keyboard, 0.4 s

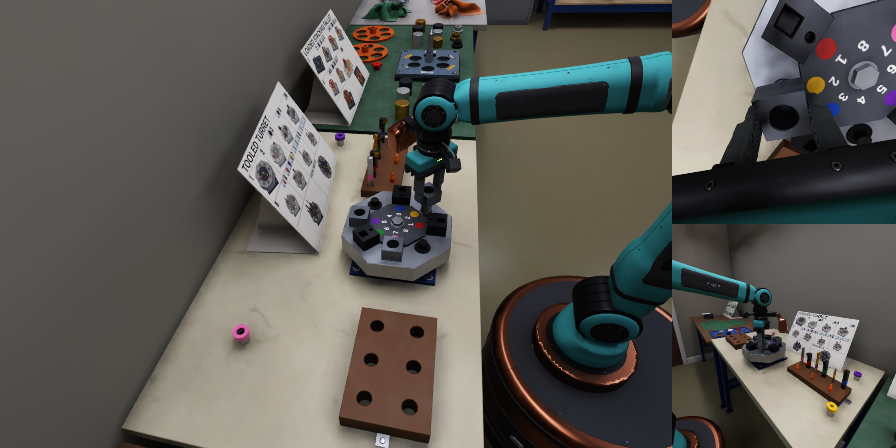R 170 632 748, 0 100 0, -85 0 -53, 44. Camera 1573, -5 69 72, 100 7 0

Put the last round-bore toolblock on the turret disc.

> f9 x12
